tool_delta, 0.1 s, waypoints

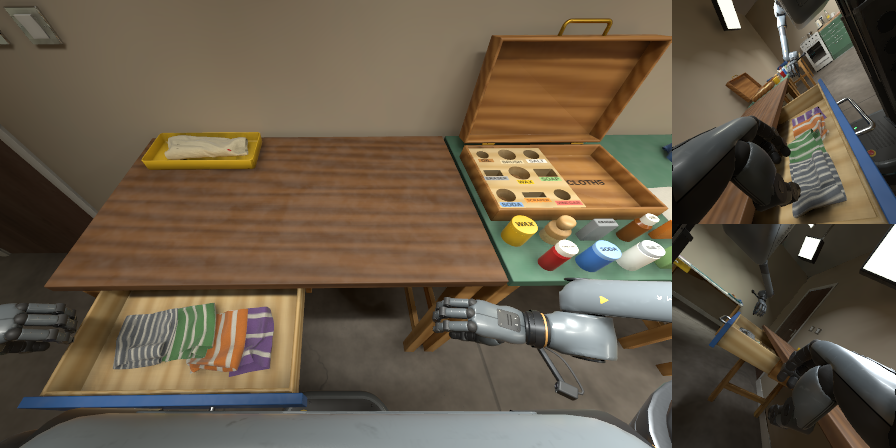R 238 570 160, -53 83 16, -80 -56 24, 34, tips 17 21 124, 26 72 124, 6 72 124, -15 72 121. L -542 524 127, 24 97 10, -91 26 -32, 37, tips 17 -20 124, 26 -74 124, 6 -74 125, -15 -74 121. Base. Head 0 52. Camera 1416, 0 79 62, 100 0 0

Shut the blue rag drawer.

R500500500500500500501t500500500i500500500r500500500 L524507498510496489500t500500500i500500500m500500500r500500500 B500500500 E501500
